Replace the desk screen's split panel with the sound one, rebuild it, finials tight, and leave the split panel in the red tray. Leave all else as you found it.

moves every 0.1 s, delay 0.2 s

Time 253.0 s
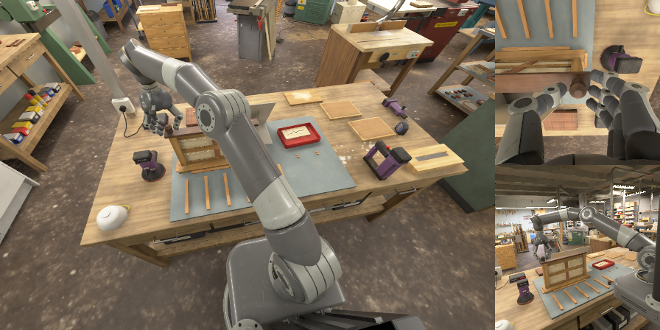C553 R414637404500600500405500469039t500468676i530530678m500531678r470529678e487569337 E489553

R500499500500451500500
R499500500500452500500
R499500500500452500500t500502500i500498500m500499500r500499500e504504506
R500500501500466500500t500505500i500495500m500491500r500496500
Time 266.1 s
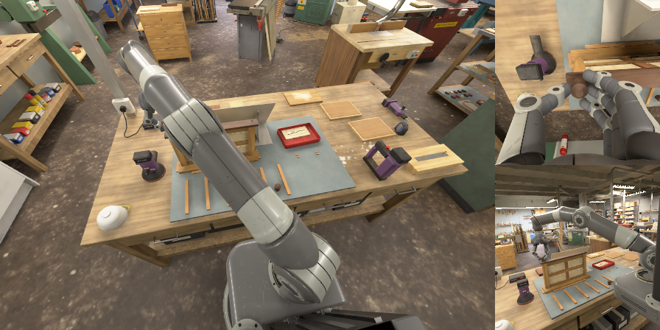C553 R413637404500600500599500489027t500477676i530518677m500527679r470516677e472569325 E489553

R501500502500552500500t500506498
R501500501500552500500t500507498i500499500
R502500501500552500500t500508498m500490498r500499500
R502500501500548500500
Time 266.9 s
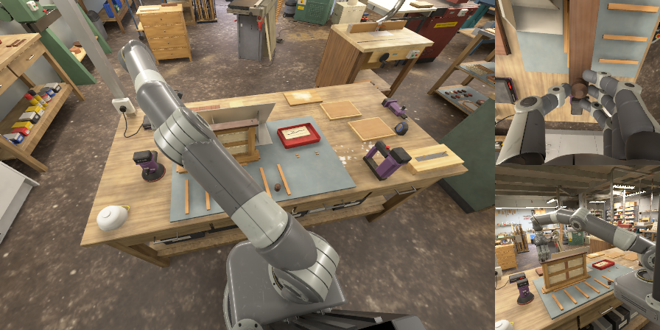C553 R414637405500600500520500402027t500477676i530517677m500528679r470515677e468572322 E489553

Rt500504499m500491498
Rt500503499m500494498
Rt500501500m500498500
Rt500499500m500501500
Rt500498500i500502500m500502500r500502500
Rt500497500i500503500m500504500r500503500
R500500500t500496500i500505500m500504500r500505500
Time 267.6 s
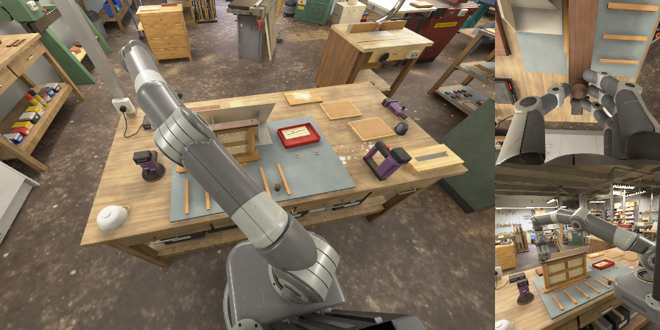C553 R414638405500600500520500402030t500475676i530518677m500529679r470517677e468572322 E489553

Rt500493500i500509501m500505500r500511501
Ri500509501m500501499r500510501
Rm500498499r500508501
hold
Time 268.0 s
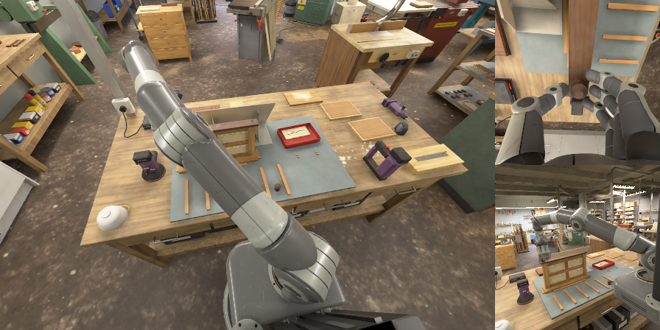C553 R414638405500600500520500402039t500471676i530524677m500533679r470524677e468572322 E489553

R500499500500497500500
R500499500500478500500i500501501
R500500499500458500500
R500500499500450500500r500501500
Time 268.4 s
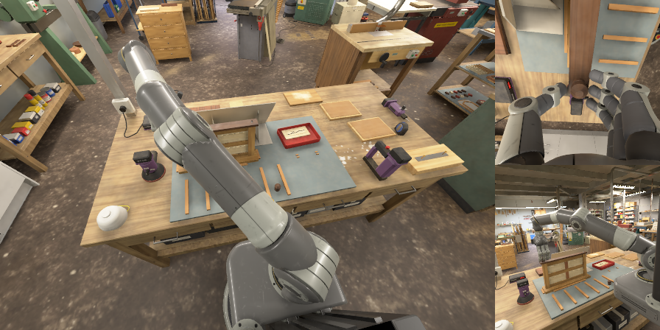C553 R414638405500600500533500406040t500468676i530529678m500531678r470529678e468572322 E489553

R499499499500449500500
R499499499500448500500
R500500499500448501500
R500500499500448501500
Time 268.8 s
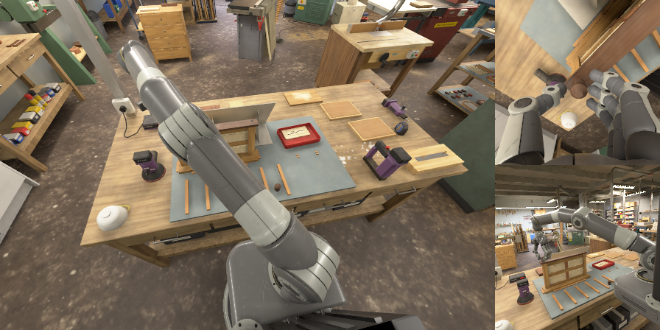C553 R413637404500600500585500447040t500468676i530530678m500531678r470530678e470570323 E489553

R501499499500449500500
R500500499500449500500
R500500499500449500500
R501500500500448500500
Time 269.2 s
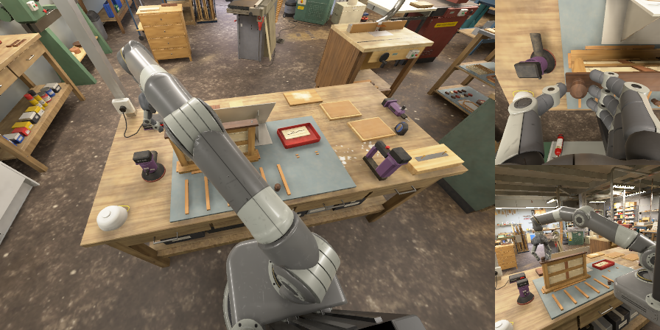C553 R413637404500600500597500523040t500468676i530530678m500531678r470530678e473568325 E489553

R501499499500448500500
R501500500500449500500
R501500499500449500500
R502500500500448500500
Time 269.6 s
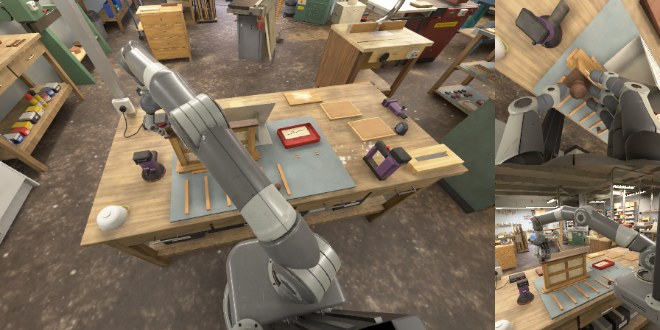C553 R414638404500600500543500590040t500468676i530530678m500531678r470530678e476567327 E489553

R501499500500448500500
R501500500500449500500
R501500500500450500500
R501500500500450500500
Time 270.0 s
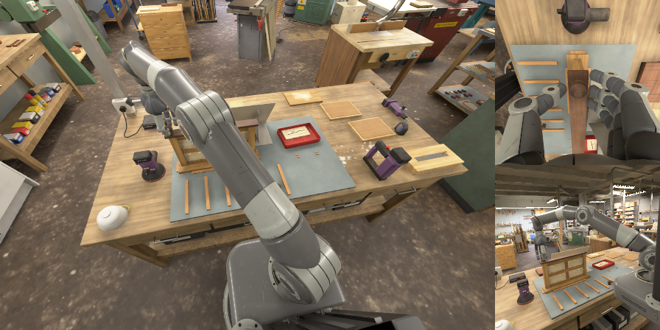C553 R414638404500600500467500594040t500468676i530530678m500531678r470530678e479566329 E489553

R501500501500451500500
R501500501500451500500
R501500501500451500500
R500500501500451500500
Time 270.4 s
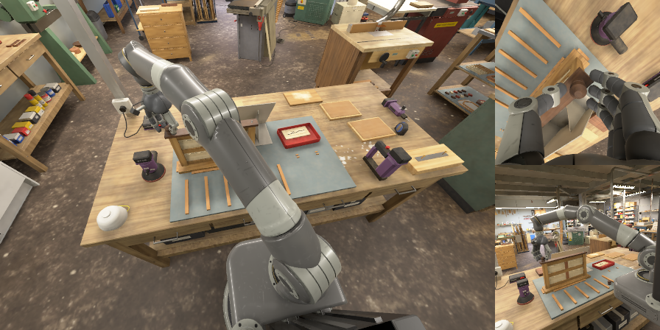C553 R414638404500600500416500554040t500468676i530530678m500531678r470530678e481566330 E489553

R500500501500451499500
R500500501500451499500
R500500500500451500500
R500499500500451500500
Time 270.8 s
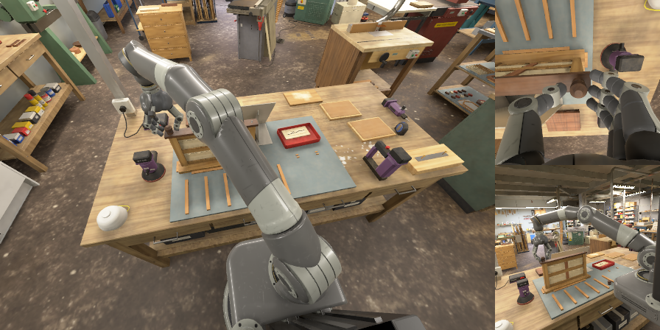C553 R414638404500600500404500473040t500468676i530530678m500531678r470530678e483567333 E489553

R500499501500450500500
R499500501500450500500
R500500501500455500500t500505500i500495500m500496500r500496500e505504506
R500500500500472500500i500494500m500490500
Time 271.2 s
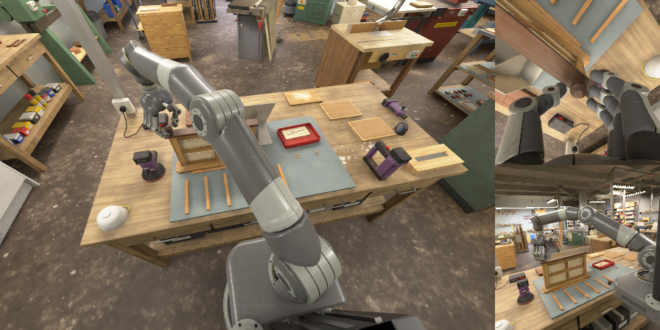C553 R414638405500600500449500414040t500468676i530530678m500531678r470530678e484568335 E489553

Rt500505500i500494500m500495500r500496500
R500500500500499500500t500505500i500494500m500500499r500496501
Rt500505500m500501500r500496501
Rm500501500r500495500
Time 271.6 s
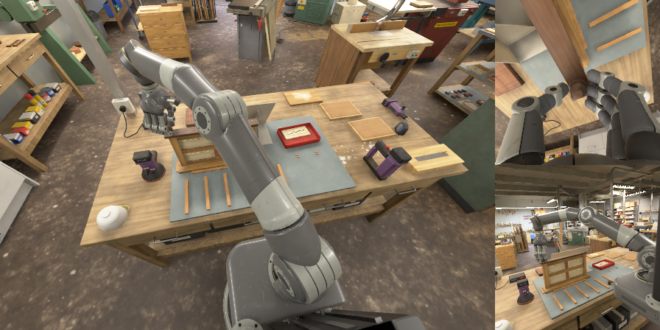C553 R414637404500600500472500404031t500472676i530524678m500527679r470526678e485569336 E489553

Rt500503499i500498499m500497500r500499499
Rt500507497i500496498m500493498r500497498
R500500499500504500500t500512495i500494497m500490497r500496498
R501500499500521500500i500495498
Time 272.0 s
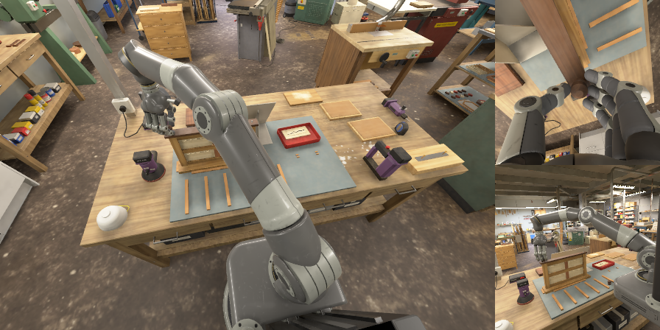C553 R414637405500600500472500404028t500476676i530520678m500528678r470522678e485569336 E489553

R501499499500539500500t500512496i500496499m500490498r500496499
R501499499500548500500
R500499498500550500500t500513495i500497499m500488497r500497499
R500499498500550500500t500512496i500498500
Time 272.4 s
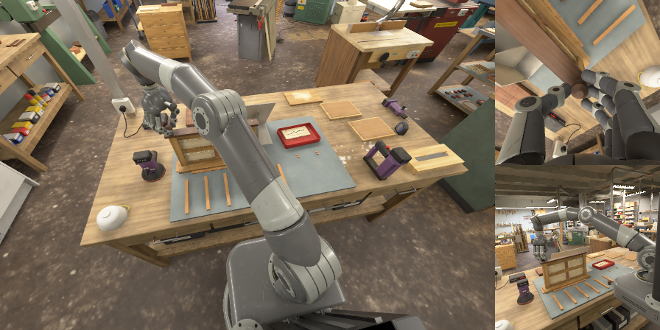C553 R415638405500600500429500429026t500478675i530514676m500528678r470518676e485568335 E489553

R499499498500550500500t500511496r500499500
R499499498500549500500t500510497i500500501
R499499499500549500500t500509497m500489498r500501501
R498500499500550500500t500508498i500502501m500490498
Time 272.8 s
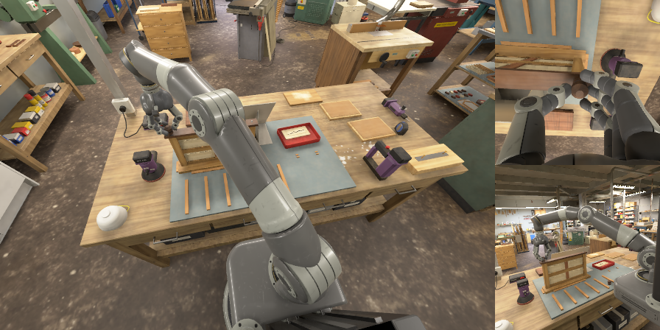C553 R415637404500600500400500497026t500478675i530513676m500527678r470516676e483567333 E489553

R498500499500550500500t500508497m500492498r500502500
R499500499500549500500t500507498r500502501
R498500500500549500500t500506498i500502500m500493498
R498500500500550500500t500505498r500502500
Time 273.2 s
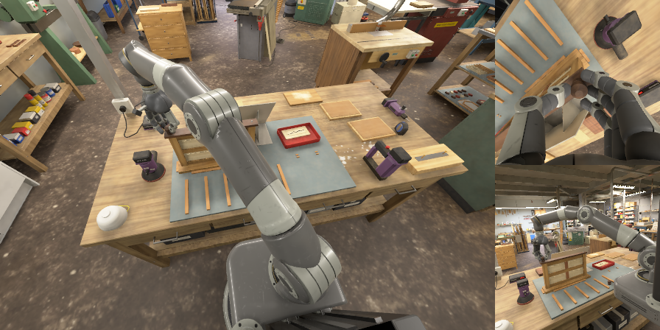C553 R414637404500600500420500559027t500477676i530514677m500527679r470517676e481566331 E489553

R498500500500550500500r500501500
R498500500500549500500t500506498
R499500501500550500500t500508497
R499500501500551500500t500509497i500499500m500492498r500499500e496502498
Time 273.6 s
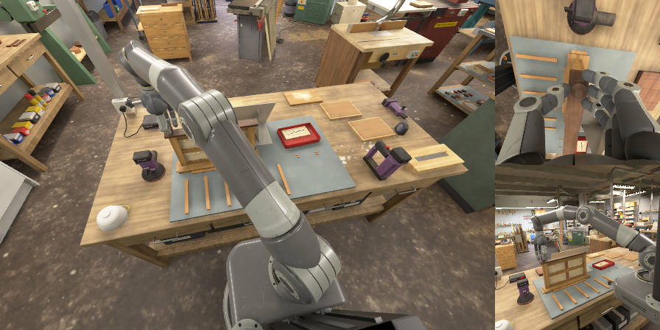C553 R414637403500600500491500600027t500476676i530516677m500527679r470519677e479566329 E489553

R499500501500552499500t500510497
R499500501500552500500m500491498r500498500
R499500502500552500500i500499500
R500500502500552500500t500508497
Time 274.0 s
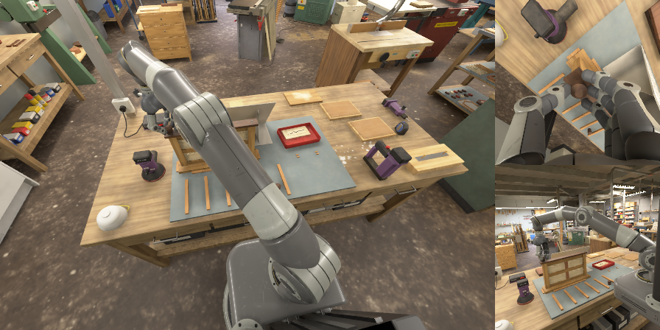C553 R414637403500600500565500576027t500477676i530515677m500527679r470518677e477567327 E489553

R501500503500552500500t500506498i500501500m500492498r500501500
R501500502500552500500
R501500502500552499500t500505498m500493498r500502500
R501500502500552499500
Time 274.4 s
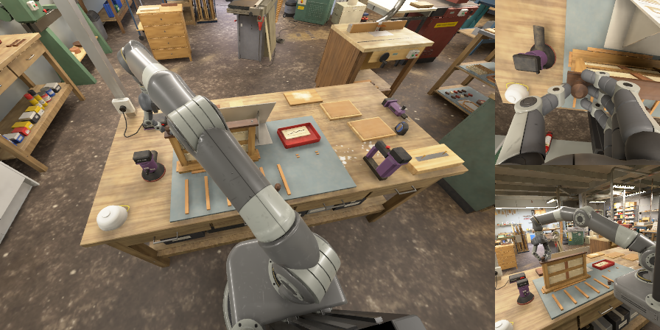C553 R413637404500600500598501517027t500477676i530515677m500527679r470518677e475568326 E489553

R502500502500552500500m500492498
R502500502501552500500t500506498
R502500501501552500500t500508498i500499500m500491498r500499500
R501500500500552500500
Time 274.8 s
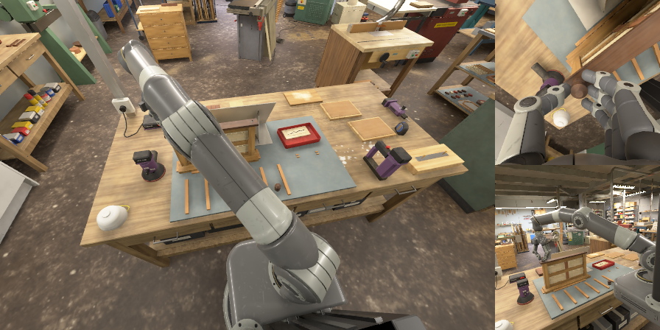C553 R414637404500600500581500442027t500477676i530516677m500527679r470519677e472570325 E489553

R501500500500549500500
R501500500500532500500r500499500
R501500500500512500500t500506498
Rt500505498i500501500m500492497r500501500
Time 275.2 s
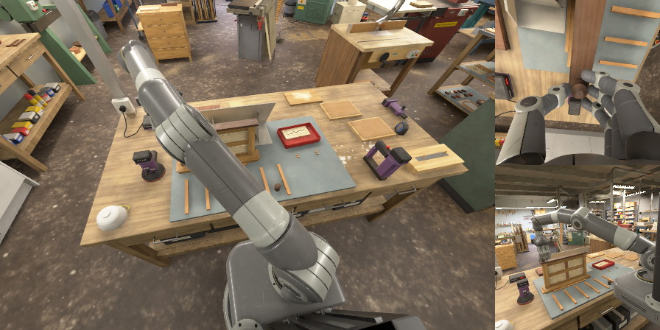C553 R414637405500600500518500402027t500477676i530515677m500527679r470519677e469571322 E489553

Rm500492498
Rt500503499m500494499
Rt500501500m500498500r500499500
Rt500499500m500501500r500499500
Rt500498500i500501500m500502500r500501500
Rt500497500i500503500m500503500r500504500
Rt500496500i500505500m500504500r500505500
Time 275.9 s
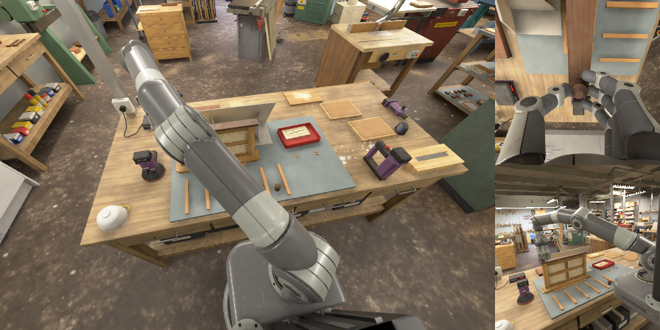C553 R414637405500600500517500401030t500476676i530516677m500529679r470519677e469571322 E489553

Rt500493500i500511501m500505500r500509501
Ri500511501m500502499
Rm500498499r500506501
Ri500505501
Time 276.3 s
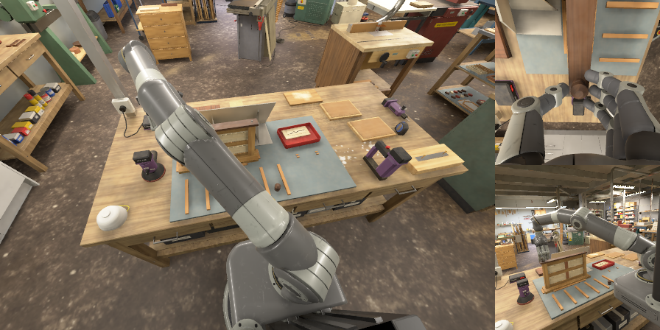C553 R414637405500600500517500401040t500470676i530525677m500533679r470526678e469571322 E489553

R500500499500497500500
R500500499500480500500r500501500
R499500499500460500500r500501500
R500500500500450500500
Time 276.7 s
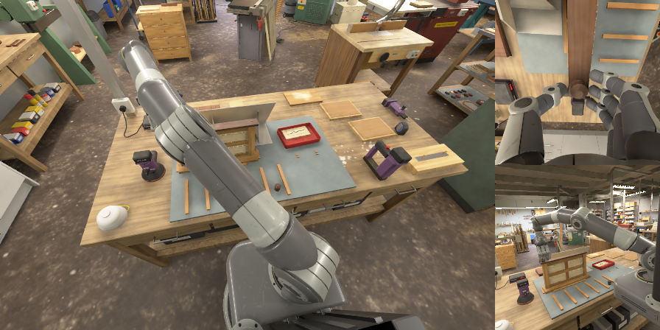C553 R414638404500600500523500403039t500468676i530529678m500531678r470529678e469571322 E489553

R500500500500447500500
R500499500500447500500
R499499499500448500500
R500500499500448500500
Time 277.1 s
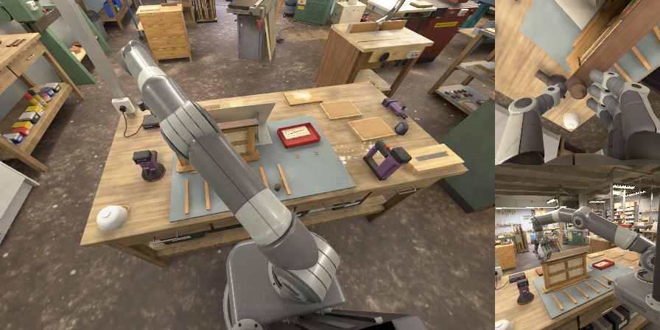C553 R414638404500600500583500445039t500468676i530530678m500531678r470530678e471569324 E489553

R500500499500448500500
R501500499500448500500
R501500499500448500500
R501499499500448500500
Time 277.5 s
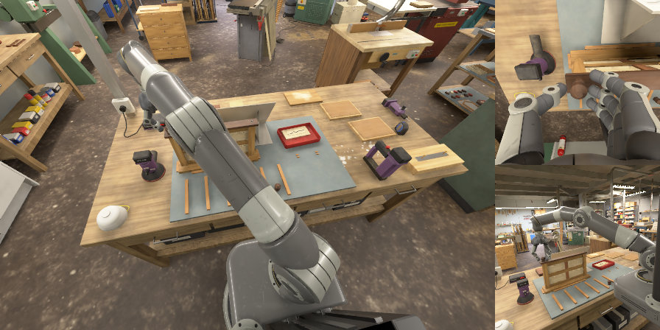C553 R413638404500600500595500530039t500468676i530530678m500531678r470530678e474568326 E489553

R501499499500448500500
R501500499499448500500
R501500500499449500500
R501500500500450500500
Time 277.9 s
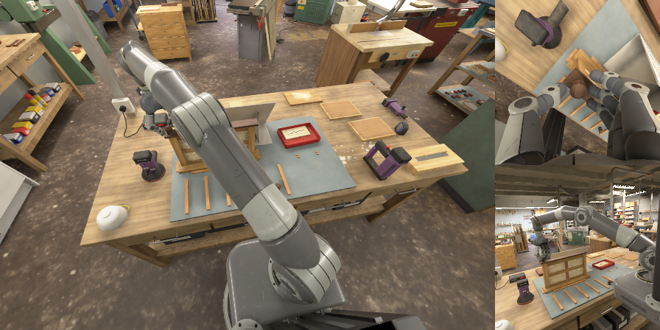C553 R414637404500600500554500584039t500468676i530530678m500531678r470530678e476567327 E489553

R501500500500451500500t500502500i500498500m500498500r500499500
R501500499500466500500t500506500i500495500m500495500r500495500
R501500500500486500500m500495500
R500500500t500506500i500495500m500495500r500495500
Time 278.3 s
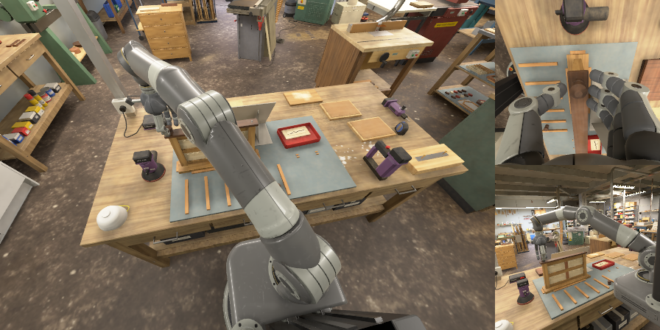C553 R414637404500600500483500599038t500469676i530529678m500530678r470530678e479566329 E489553

Rt500505500i500495500m500499500r500495500
R500500500t500504500r500495500
Rt500506498i500498499m500496499r500498499
Rt500514495i500495498m500491497r500495498
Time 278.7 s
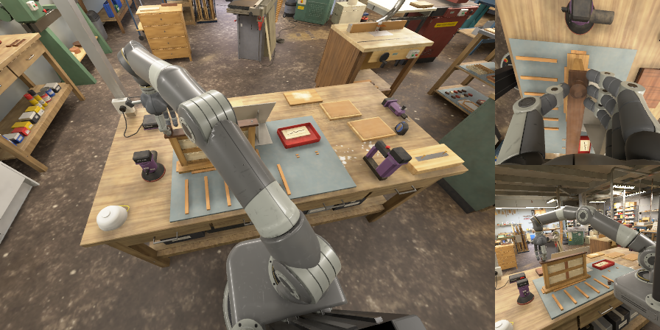C553 R414637404500600500477500597029t500475676i530522678m500527679r470523678e479566329 E489553

R500500500500501500500t500518492i500493497m500488496r500494497
R500500501500516500500t500515494i500495498m500489497r500495498
R499499501500537500500t500515494i500496499m500487497r500496499
R499499501500549500500t500514495
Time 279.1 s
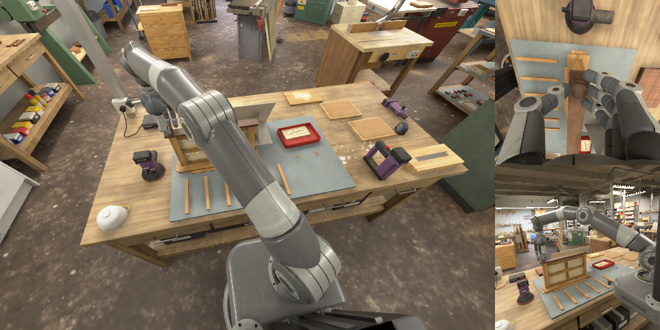C553 R414638403500600500481500598026t500477675i530517676m500527678r470518676e479566329 E489553

R499499501500552500500t500513495r500499500
R500499501500553500500t500512496m500487497
R500499502500553500500i500501500r500501501
R500499502500553500500t500511497m500488497
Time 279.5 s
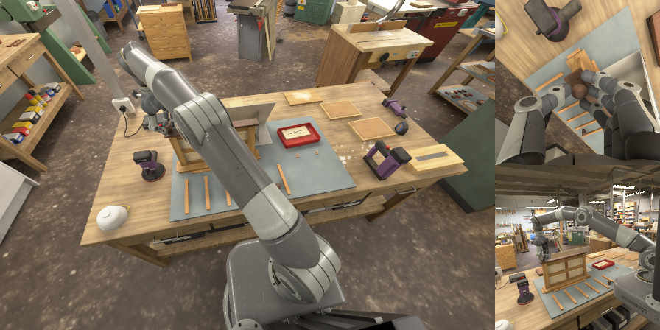C553 R414638403500600500559500581026t500478675i530515675m500527678r470515675e476567327 E489553

R501499502500553500500t500510497i500501501r500502501
R502499502500552500500t500509497i500501501m500489497
R502500502500552500500i500502501m500490498
R502500502500552500500t500508497r500502500
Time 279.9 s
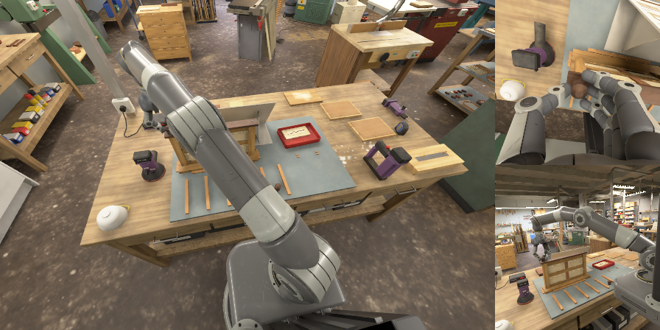C553 R413638404500600500599500514026t500477676i530516676m500527678r470517676e474568326 E489553

R502500502500552500500t500507498
R502500501500552500500m500491498
R502500501500552500500r500501501
R501500500500552500500i500501500e496500497
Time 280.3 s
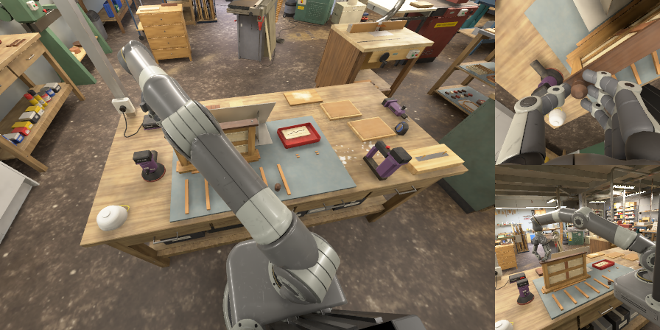C553 R414638404500600500580500440027t500477676i530517677m500527679r470518676e471570324 E489553

R501500500500552500500
R501500500500536500500
R500500499500515500500t500506498
hold
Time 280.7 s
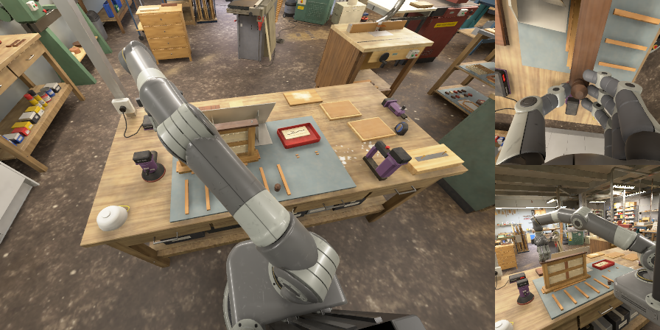C553 R414638405500600500523500403027t500477676i530518677m500527679r470519677e469571323 E489553

hold
Rt500504499m500494499
Rt500501500m500499500
Rt500499500i500501500m500501500r500501500
Rt500498500i500503500m500502500r500503500
Rt500497500i500504500m500504500r500504500
Rt500494499i500507500m500505499r500507500
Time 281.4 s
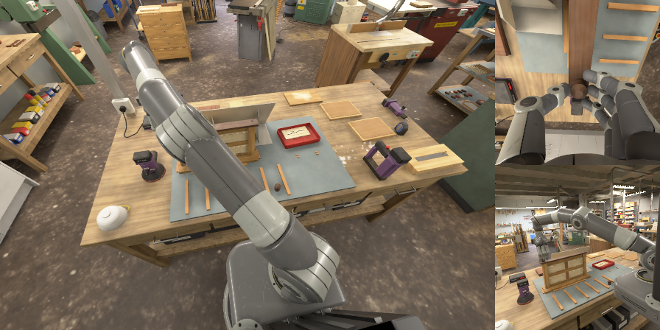C553 R414638404500600500520500402030t500475676i530518677m500528679r470519677e469571322 E489553

Rt500490499i500510501m500506499r500510500
Rt500492499i500509501m500502499
Rt500495500i500507501r500506501
Rm500498500
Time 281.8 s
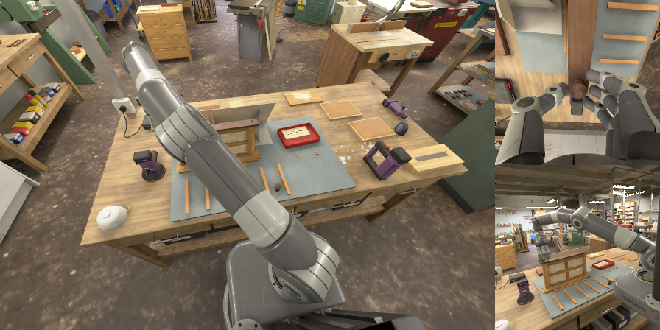C553 R414638404500600500520500402041t500469676i530526677m500534678r470528677e469571322 E489553

R500497500
R501491501
R502484500500499500500
R507478498500496500500
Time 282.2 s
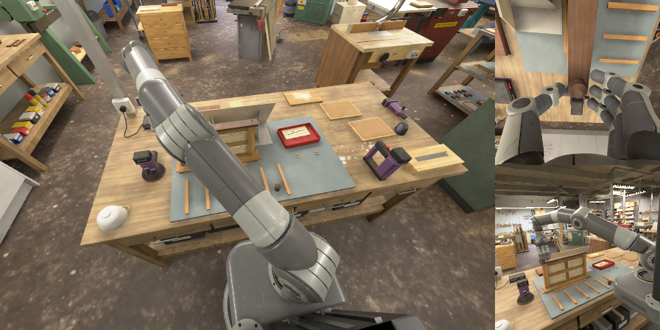C553 R414638404500600500520500402044t500466676i530531678m500533678r470532678e469571322 E489553

R515477495500490500500t500499500i500502500m500501500r500502500
R528485492500481500500
R539495488500473500500
R546503485500467500500m500501500
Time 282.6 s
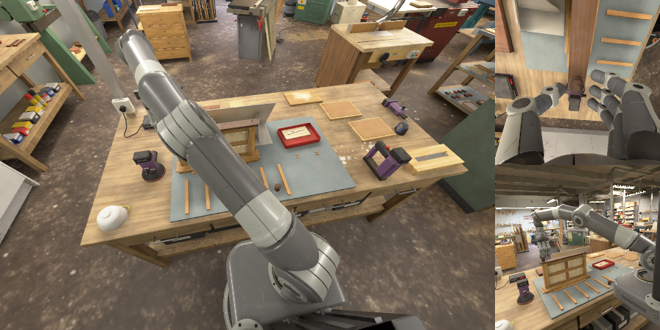C553 R417629404500600500527500404043t500465676i530532678m500532678r470532678e472566321 E489553

R549509484500464499500
R548516485500465499500
R547522486500466499500
R547526486499467499500
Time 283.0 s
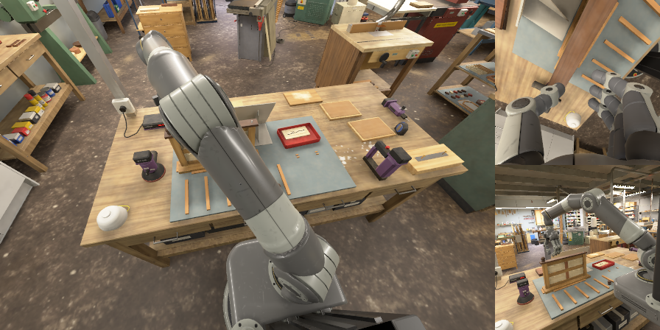C553 R438631397499600501573501432045t500465676i530533678m500533678r470534678e486545310 E489553

R546526486499467499500
R546526486500467500500
R546525486500467500500
R546525486500467499500
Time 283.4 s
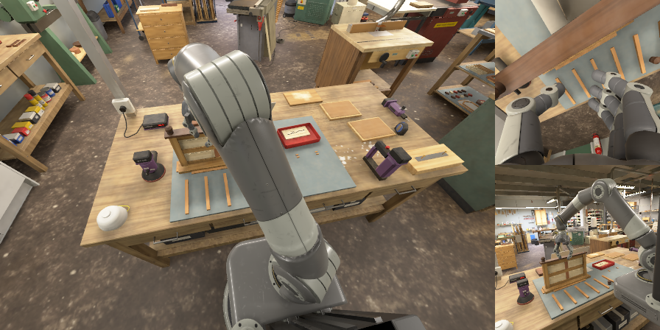C553 R459642391500600500597500477045t500465676i530533678m500533678r470534678e498537306 E489553

R545526486500467499500
R546526486500467499500
R546525486500468500500
R546526486499468500500
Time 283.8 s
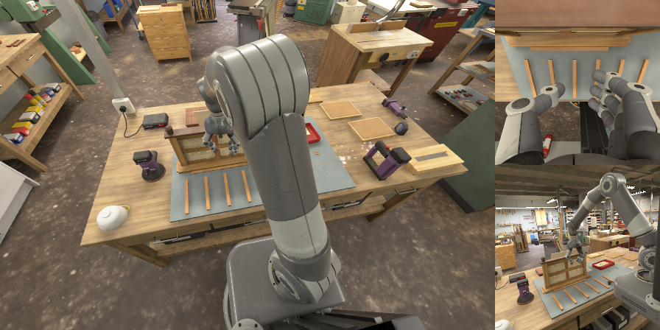C553 R479654385500600501596500527045t500465676i530533678m500533678r470534678e508533305 E489553

R546526486499467499500
R545526486500467500500
R545525486500467500500
R546525486500467500500
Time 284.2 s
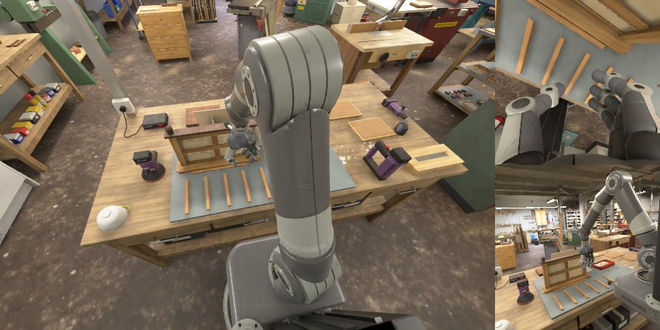C553 R499665378500600500571500570045t500465676i530533678m500533678r470534678e517531306 E489553

R546526486500467500500
R546527486500467499500
R545525486500467499500
R541523488500470500500
